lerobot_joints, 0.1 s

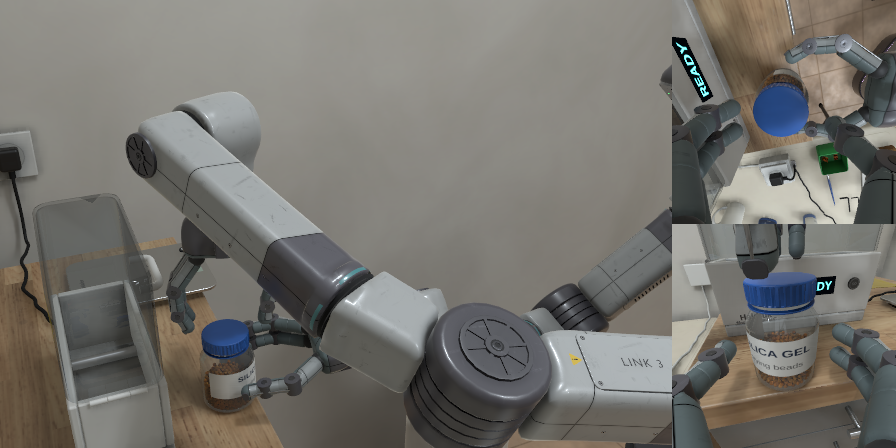R joints 59 -14 -60 79 -23 -41 138, 715 284 47, 81 58 -13, 58 -81 0, 86, tips 0 -52 146, 12 51 147, -12 50 147. L joints 120 37 -76 56 -95 110 -133, 732 297 127, 2 0 -100, -88 -47 -2, 75, tips 0 46 145, 12 -46 147, -12 -46 146. Torso joints 104. Camera 344 934 613, 32 -84 -44, -93 -36 0
{"right_j1.pos": 59.0, "right_j2.pos": -14.2, "right_j3.pos": -59.8, "right_j4.pos": 79.1, "right_j5.pos": -23.3, "right_j6.pos": -41.2, "right_j7.pos": 138.4, "right_grip.pos": 68, "right_thumb_x.pos": 0.0, "right_thumb_y.pos": -52.4, "right_thumb_z.pos": 145.5, "right_index_x.pos": 11.5, "right_index_y.pos": 50.5, "right_index_z.pos": 146.5, "right_middle_x.pos": -11.5, "right_middle_y.pos": 50.2, "right_middle_z.pos": 146.5, "left_j1.pos": 119.7, "left_j2.pos": 37.2, "left_j3.pos": -75.7, "left_j4.pos": 56.1, "left_j5.pos": -95.4, "left_j6.pos": 110.3, "left_j7.pos": -133.5, "left_grip.pos": 60, "left_thumb_x.pos": 0.0, "left_thumb_y.pos": 46.1, "left_thumb_z.pos": 145.3, "left_index_x.pos": 11.5, "left_index_y.pos": -46.5, "left_index_z.pos": 147.1, "left_middle_x.pos": -11.5, "left_middle_y.pos": -46.0, "left_middle_z.pos": 146.5, "t1.pos": 103.5}

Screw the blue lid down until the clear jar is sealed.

{"right_j1.pos": 56.7, "right_j2.pos": -11.5, "right_j3.pos": -60.7, "right_j4.pos": 86.1, "right_j5.pos": -22.8, "right_j6.pos": -44.7, "right_j7.pos": 137.0, "right_grip.pos": 84, "right_thumb_x.pos": 0.0, "right_thumb_y.pos": -61.2, "right_thumb_z.pos": 145.4, "right_index_x.pos": 11.5, "right_index_y.pos": 60.7, "right_index_z.pos": 146.2, "right_middle_x.pos": -11.5, "right_middle_y.pos": 60.4, "right_middle_z.pos": 146.3, "left_j1.pos": 123.5, "left_j2.pos": 41.7, "left_j3.pos": -78.0, "left_j4.pos": 64.1, "left_j5.pos": -93.8, "left_j6.pos": 106.0, "left_j7.pos": -129.8, "left_grip.pos": 69, "left_thumb_x.pos": 0.0, "left_thumb_y.pos": 52.7, "left_thumb_z.pos": 145.2, "left_index_x.pos": 11.5, "left_index_y.pos": -51.8, "left_index_z.pos": 146.4, "left_middle_x.pos": -11.5, "left_middle_y.pos": -52.3, "left_middle_z.pos": 146.1, "t1.pos": 103.3}
